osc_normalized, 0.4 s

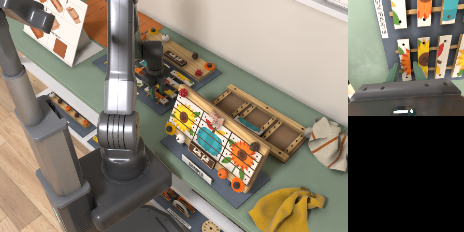R 387 269 35, 1 0 -100, 99 11 1, 39. Base. Camera -300 -776 1229, 40 55 -73, 79 -61 -2

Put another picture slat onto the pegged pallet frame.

[-0.001, -0.007, -0.025, -0.006, 0.005, 0.000, 1.00, 0.000, 0.000, 0.000]
